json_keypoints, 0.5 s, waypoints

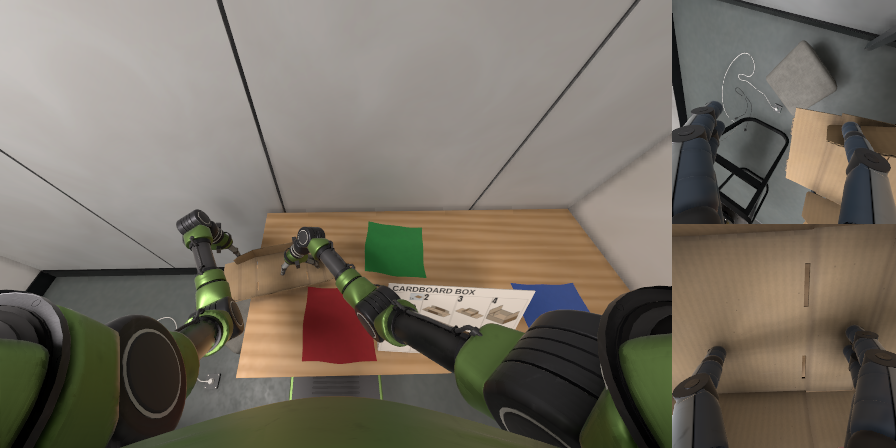R 483 150 16, 0 -1 -100, 27 -96 1, 126, tips 0 -75 145, 12 74 146, -12 74 146. L 513 475 71, -8 36 -93, 20 -91 -37, 126, tips 0 75 146, 12 -74 147, -12 -74 146. Base. Camera 102 1 907, 56 0 -83, -1 -100 0
{"right": {"points": [483.0, 150.6, 135.7, 463.7, 220.2, 15.2, 502.7, 79.4, 16.1], "thumb": [0.0, -74.9, 145.1], "index": [11.5, 74.2, 146.3], "middle": [-11.5, 74.1, 146.4]}, "left": {"points": [521.9, 431.4, 182.6, 527.6, 409.0, 44.0, 497.7, 541.2, 98.4], "thumb": [0.0, 75.4, 145.7], "index": [11.5, -73.9, 146.7], "middle": [-11.5, -74.3, 146.4]}, "base": [0.0, 0.0, 0.000]}

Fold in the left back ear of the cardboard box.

{"right": {"points": [480.2, 148.6, 121.6, 461.7, 212.6, 0.8, 497.0, 81.2, 2.5], "thumb": [0.0, -72.0, 146.7], "index": [11.5, 69.2, 149.3], "middle": [-11.5, 69.1, 149.4]}, "left": {"points": [508.7, 425.1, 182.3, 514.0, 402.6, 43.7, 484.5, 535.0, 98.1], "thumb": [0.0, 74.5, 144.6], "index": [11.5, -73.5, 146.8], "middle": [-11.5, -74.4, 146.3]}, "base": [0.1, 0.0, 0.000]}
